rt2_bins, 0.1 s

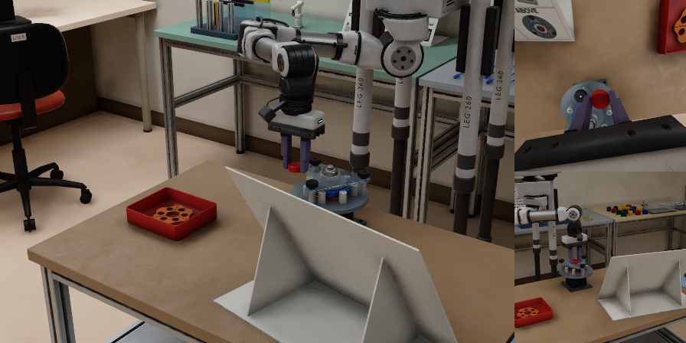R 722 -7 948, 1 0 -100, 1 -100 0, 31. Base. Camera 2000 778 1591, -75 -52 -40, -56 83 -1

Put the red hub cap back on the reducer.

0 114 136 129 128 128 128 252 128 128 128
